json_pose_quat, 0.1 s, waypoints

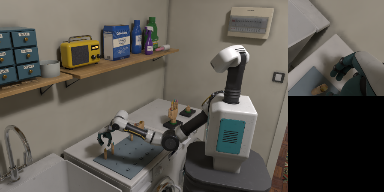R 649 -181 969, 0 0 -100, 99 -15 0, 29, tips 15 24 124, 24 68 125, 7 69 125, -10 40 66, -21 39 60. Base. Camera 141 981 1761, 21 -91 -35, -97 -24 3
{"arm": {"position": [0.649, -0.181, 0.969], "rotation": [0.001, 0.759, 0.651, 0.000], "gripper": 0.029, "thumb": [0.015, 0.024, 0.124], "index": [0.024, 0.068, 0.125], "middle": [0.007, 0.069, 0.125], "ring": [-0.010, 0.040, 0.066], "little": [-0.021, 0.039, 0.060]}, "base": [0.000, 0.000, 0.000]}

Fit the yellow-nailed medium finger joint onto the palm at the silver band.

{"arm": {"position": [0.647, -0.180, 0.923], "middle": [0.007, 0.068, 0.125], "ring": [-0.010, 0.040, 0.065]}, "base": [0.000, -0.001, 0.000]}
